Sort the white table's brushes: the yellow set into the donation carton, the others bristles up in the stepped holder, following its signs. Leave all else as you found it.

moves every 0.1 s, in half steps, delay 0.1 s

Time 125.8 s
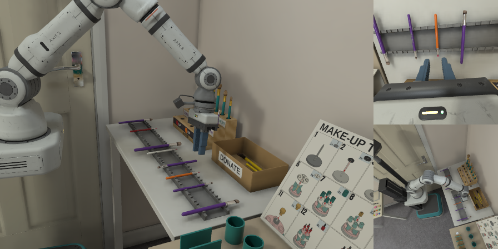C520 R512610475486598483456510589027e448496486

R488518433491504540500
R490520438492504536500
R489522445493504531500
R492524459495504525500
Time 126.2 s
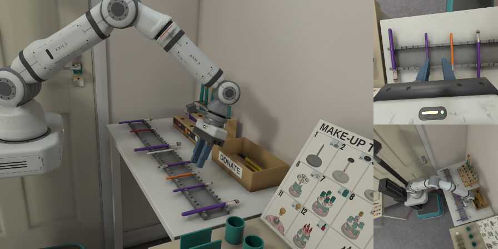C520 R510613462461589478456503590027e458510481

R496522472497504518500
R498514486498502509500
R498506494499500504500
hold
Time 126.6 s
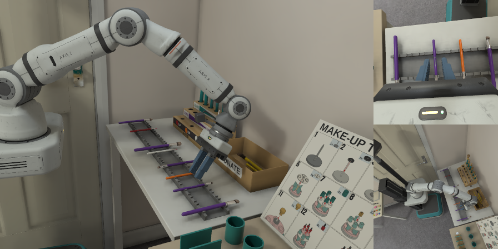C520 R509617457451584477458500591027e461516479

hold
R500520500
R499542498
R499552498
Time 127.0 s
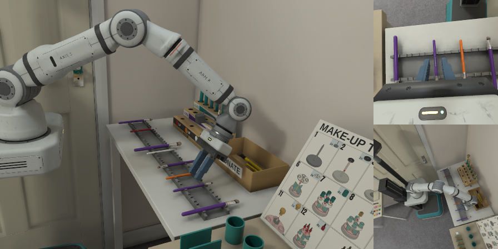C520 R509620457450584477458500591027e462519478

R499546498
R500526500
R500510500
hold
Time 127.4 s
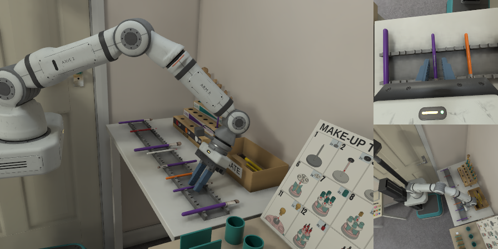C520 R509628457450584477458500591027e464523478

R498500501500500500474
hold
R500498500
hold
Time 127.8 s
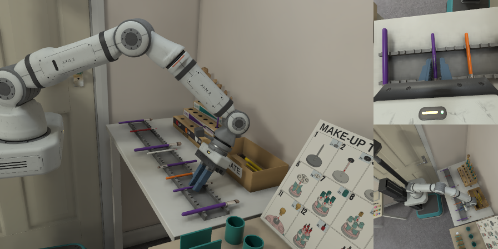C520 R509628457450584477458500591009e464523478

hold
hold
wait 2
R500480500
R499458504501500498500
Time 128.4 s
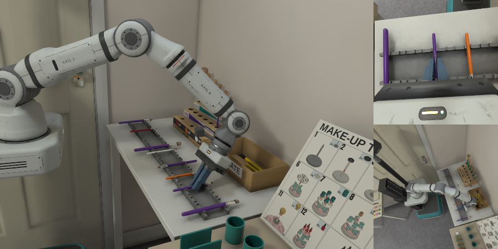C520 R509627456450584477458500591006e464522478

R501438518502498491500
R500432535503496482500
R504436555505496474500
R504444570507496467500
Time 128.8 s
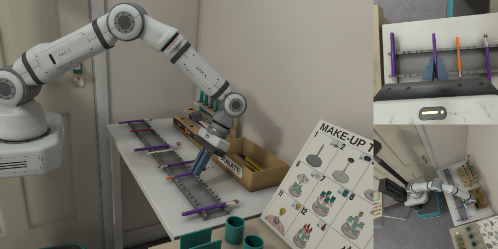C520 R509614463461589478456503590006e457508482

R506456575508494464500
R507462577510494464500
R508468575512496463500
R508470575512496463500
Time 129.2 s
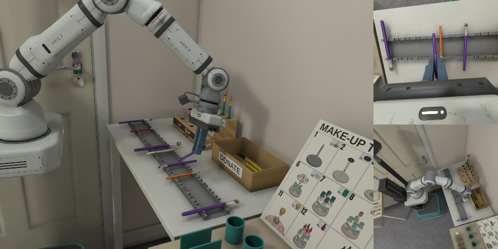C520 R511606478486597482455510589006e445493488

R509474577512496463500
R509476577512498463500
R509476579514498464500
R509478579517498466500
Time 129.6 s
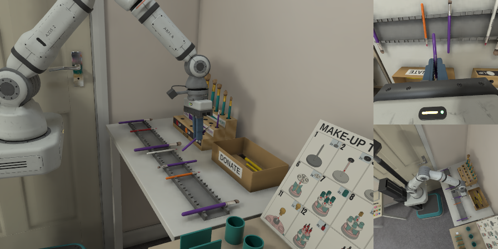C520 R512601494512599490456514589006e435483494

R511478578519498465500
R511480578519498465500
R512480580519498465500
R512482582519498467500
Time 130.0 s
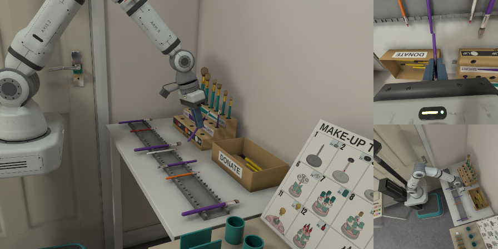C520 R515597510536593502458514590006e427479497

R515482583521500466500
R515484585522500468500
R516484587522498468500
R518486588524498468500
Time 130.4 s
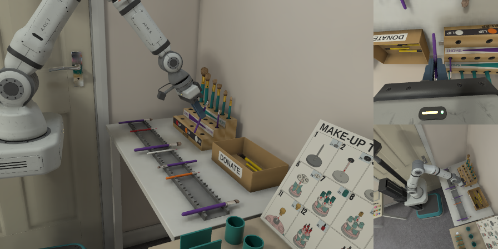C520 R518593528556581515461510592006e425478502

R521488590524498468500
R525490591524498470500
R531492582523498472500
R535496573520498477500
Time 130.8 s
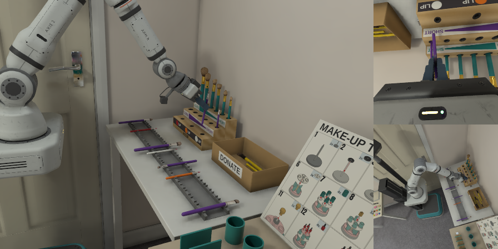C520 R524591545572564528462503592006e428481509

R536500556514500483500
R532502536509500489500
R520502517
R507500504
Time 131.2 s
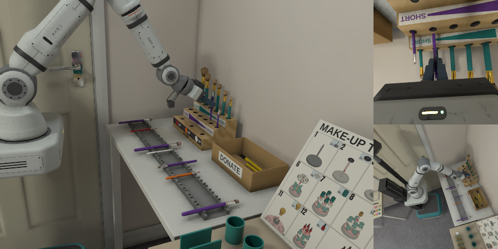C520 R530592554577555532462500592006e432486513

hold
R500498500499500498500
hold
hold
R499508498
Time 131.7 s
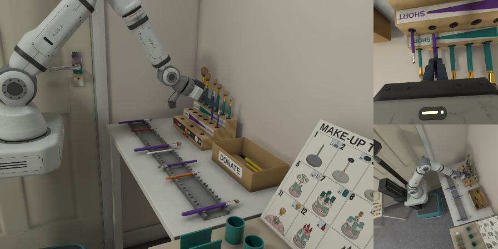C520 R530591554577554532461500592006e433486513

R499516496
R499524496
R499524498
R498530501
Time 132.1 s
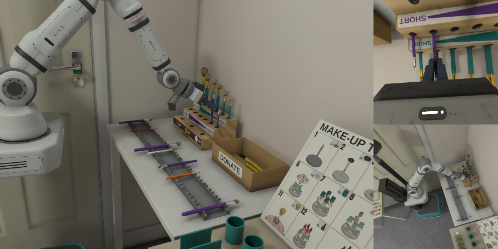C520 R530595553577554532461500592006e435488514

R500538500
R500540500
R500536500
R500522500
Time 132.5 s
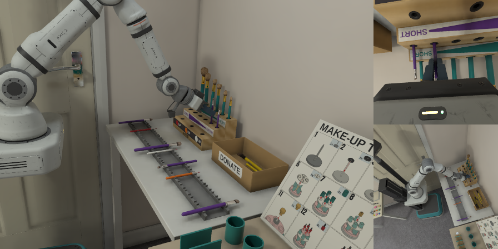C520 R530602553577554532461500592006e439493516

hold
hold
hold
R500500500500500500520
hold
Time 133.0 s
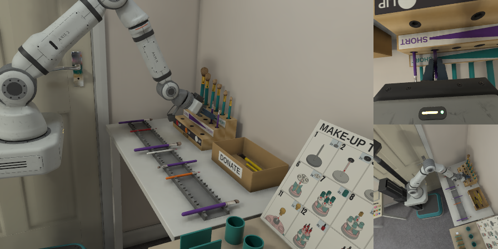C520 R530604553577554532461500592006e440493516

hold
R500500500
hold
hold
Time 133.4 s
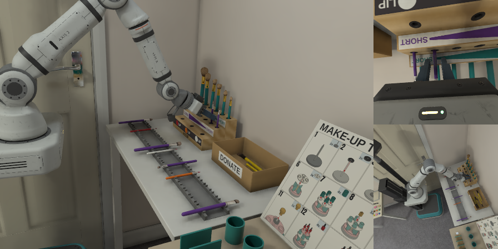C520 R530604553578554532461500592026e440494516

hold
hold
R483488493
R466480483496498501500
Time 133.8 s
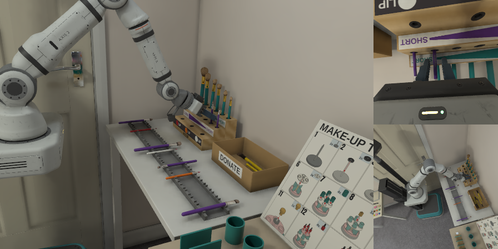C520 R529604553577554532461500592026e439493516

R455480468480486498500
R456490457464474492500
R461498453453464489500
R467502454448460488500
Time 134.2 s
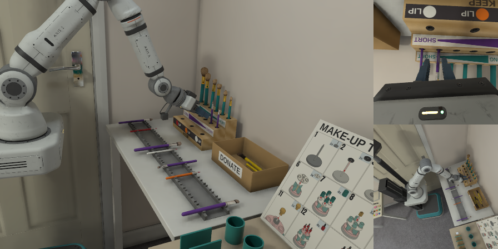C520 R520601545575558532448521583026e434486511

R472504454448458487500
R473506454448458487500
R476504455450458486500
R478504454450456486500
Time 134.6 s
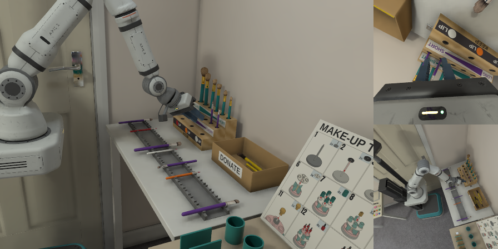C520 R515602536571563532431552550026e432483505

R478508456450456486500
R480508456450456486500
R481508458450454486500
R480506456452452485500
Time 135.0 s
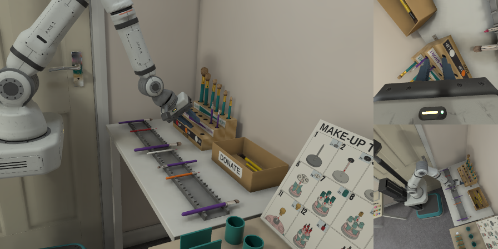C520 R511604527567568531428569505026e430481500

R480508456452452487500
R481508458452454487500
R483510457454452487500
R483510457454452487500
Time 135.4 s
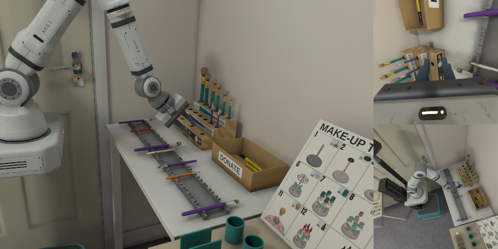C520 R507605518563572529441569458026e429480496

R482510455454450487500
R483510457455450489500
R483512459457450488500
R485512458457450488500
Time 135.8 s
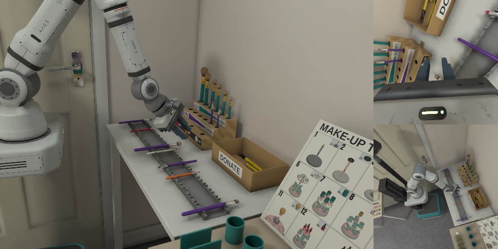C520 R503608509559576528468553421026e429479491

R483514457457448488500
R483514457457448490500
R483516457457446490500
R486518460459446489500
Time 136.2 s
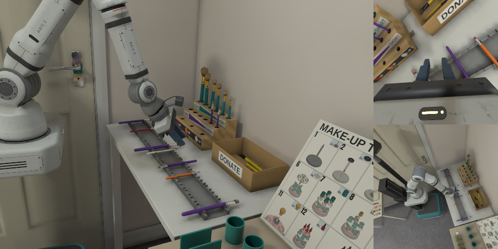C520 R500611500555580525505527404026e429479487

R486520462462450493500
R488522466467456495500
R492522473476464497500
R494522481483474499500
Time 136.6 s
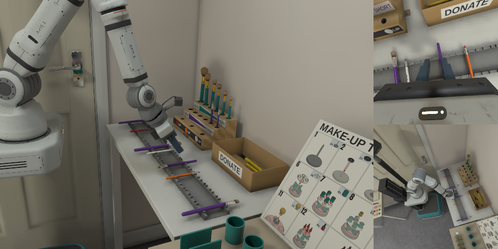C520 R497615494550583523537504407026e431481483

R497516489
hold
R498500501500500500500
hold
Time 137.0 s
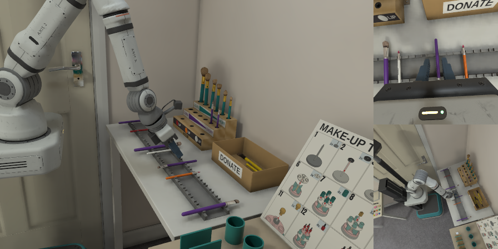C520 R497617492549584523542500409026e433482482

R500502500
R503522497
R506542494
R506550494
R505544494
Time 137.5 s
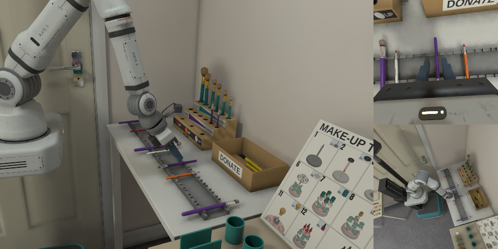C520 R497623491549584523542500409026e439487481

R501526498499502498500
hold
hold
R500498500500500500474
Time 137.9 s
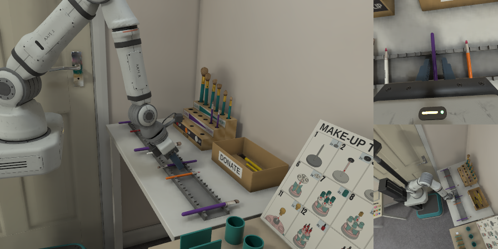C520 R498627491550584522541500409026e442490481

R500500500
hold
hold
hold
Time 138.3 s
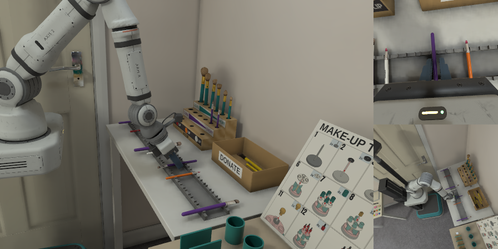C520 R498627491550584523542500409009e442490481

hold
hold
hold
R501480498
R500458500500502500500
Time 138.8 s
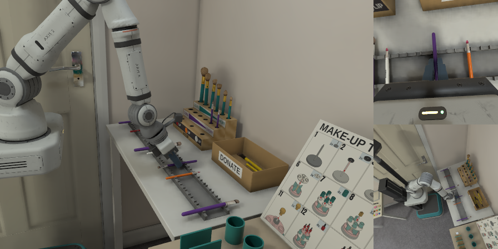C520 R498627491549584523542500409007e441489481

R502440508506510500500
R502438520514520504500
R507444531523534506500
R508450541530544508500
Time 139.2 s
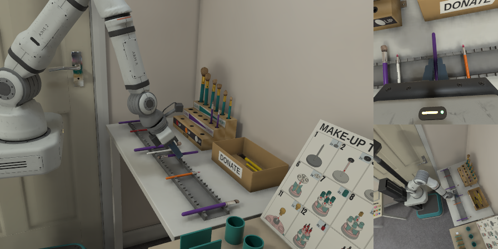C520 R498616494550583523532506406007e431481484

R508458548534550509500
R509464550536550510500
R511468551540550509500
R511472549540550509500
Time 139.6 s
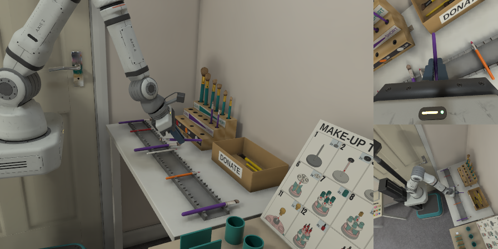C520 R500607503554580524497531405007e426477489

R511474549541552511500
R511474551541550511500
R513476550543548512500
R513480550543548512500
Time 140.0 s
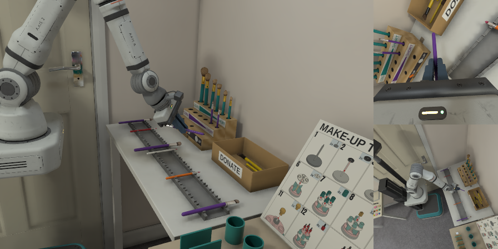C520 R503602514558577527463555425007e424476494

R513480550543548512500
R513480550543546512500
R513482550546546513500
R513484550546546513500
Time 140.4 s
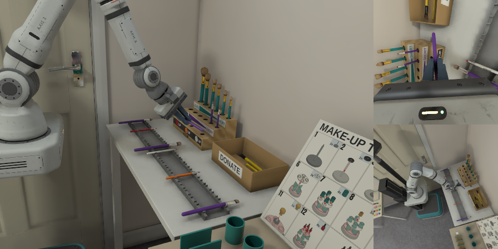C520 R505598524562573530438569462007e423476498

R515484550546544513500
R515484550546544513500
R515486550546544515500
R516486552546542515500
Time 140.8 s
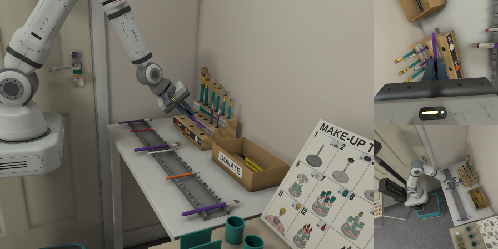C520 R509595534565568533426567507007e423476503

R518486553548542515500
R520488552548542515500
R521488554549540517500
R523488554549540517500
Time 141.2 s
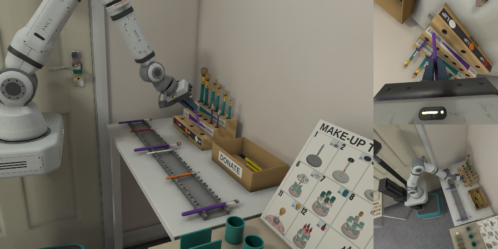C520 R512592545569564535429550550007e424478507

R525490555549540517500
R528492556548538515500
R533494555546534513500
R534498550541530511500
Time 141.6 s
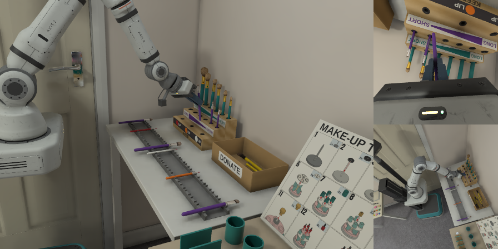C520 R518591557572559537443519580007e427482513

R535500540531522507500
R532502530520512502500
R520502517509506502500
hold
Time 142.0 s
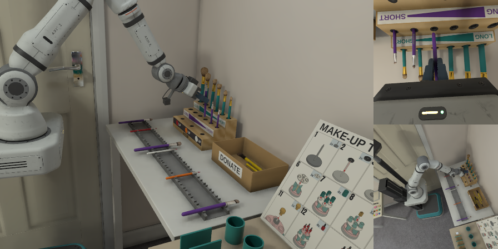C520 R525591564575555538454500589007e430486517

hold
hold
R501508498
R501518496
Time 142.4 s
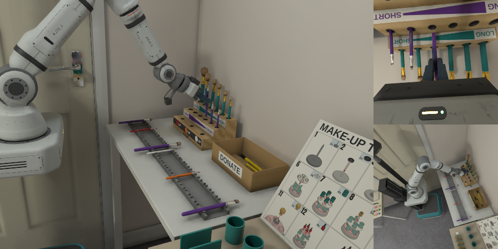C520 R525591565575555538455500589007e431486517

R501524496
R499524498
R500530500
R500540500
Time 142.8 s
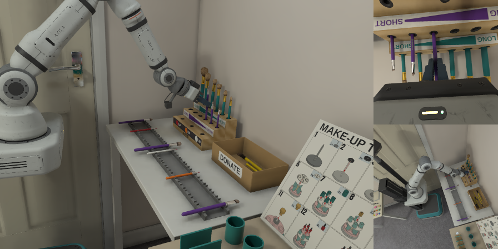C520 R525595564575555538455500589007e433489519

R500540500
R500534500
R500522500
hold
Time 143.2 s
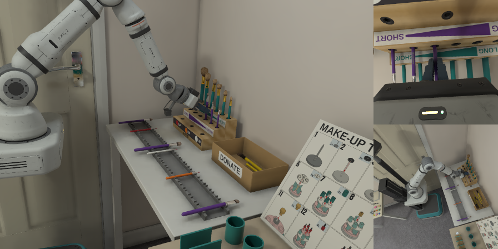C520 R525603564575555538455500589007e437493520

hold
R500502500500500500519
hold
hold
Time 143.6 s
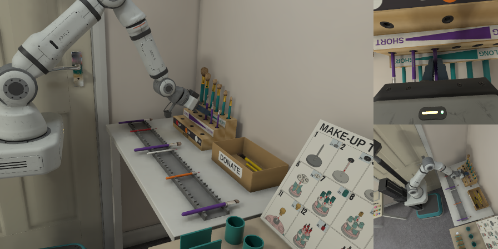C520 R525604564575555538455500589014e437493521

hold
hold
R500498500
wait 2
R485488492
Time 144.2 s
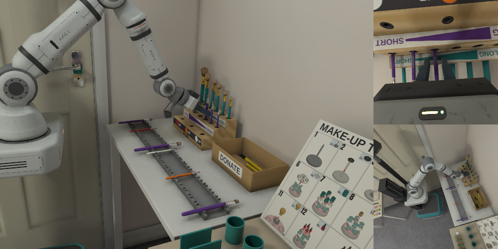C520 R525604564575555538455500589026e437493521

R464480486499500502500
R440480489496500514500
R425492500493500525500
R419500514491500534500
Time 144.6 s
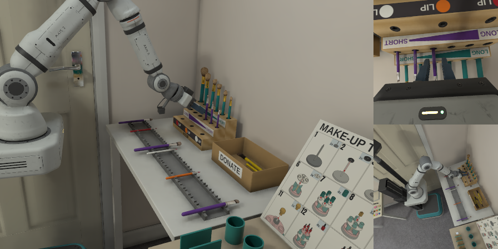C520 R515601563570562536455498589026e430486519

R417504521490498536500
R420506524489498539500
R423510528487500540500
R426510531487500540500
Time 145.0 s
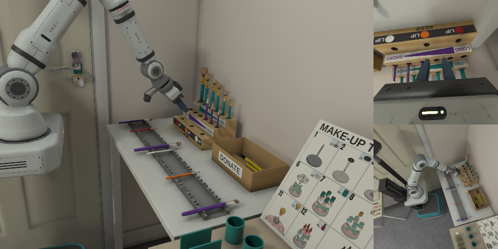C520 R498602567550581531456493590026e422481519

R428510530487500540500
R430510530484500538500
R430510530484498538500
R432512529484498538500
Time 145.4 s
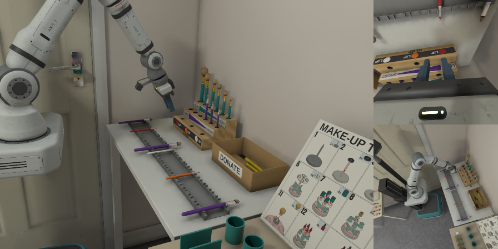C520 R483604574526594523458490590026e418480523

R433512529484498538500
R434514530484500536500
R436514530482498537500
R438514529482498537500
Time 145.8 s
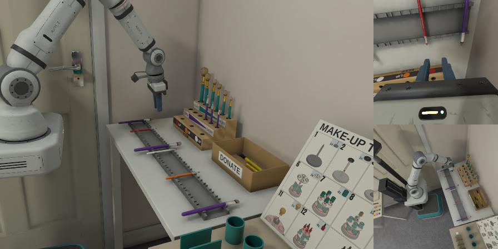C520 R470607580501599511460490591026e419484529

R439514527481498535500
R441516526479498536500
R441516526479498536500
R444518528479496534500
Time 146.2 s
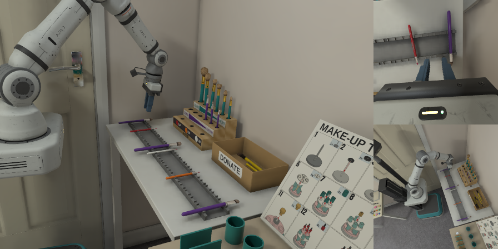C520 R457610586476597497461493592026e422492538

R445518527478496532500
R449520524478496530500
R458522519481496527500
R467522514486496521500
